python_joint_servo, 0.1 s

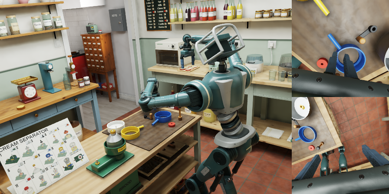R joints 138 33 -119 80 -52 98 -140, 476 -203 397, 0 0 -100, 0 -100 0, 110. L joints 75 29 -70 86 -104 101 -79, 517 139 138, 0 -1 -100, 74 -67 0, 18. Torso joints 384. Base. Camera -813 1235 870, 74 -57 -35, -63 -77 -10
right.servo_j([2.404, 0.568, -2.070, 1.399, -0.909, 1.705, -2.442])
right.gripper.move(0.110)
left.servo_j([1.311, 0.509, -1.227, 1.492, -1.815, 1.757, -1.383])
left.gripper.move(0.018)
torso.move(0.384)
base.move(0.000, 0.000, 0.000)

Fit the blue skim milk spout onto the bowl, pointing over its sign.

left.servo_j([1.329, 0.351, -1.263, 1.335, -1.844, 1.724, -1.420])
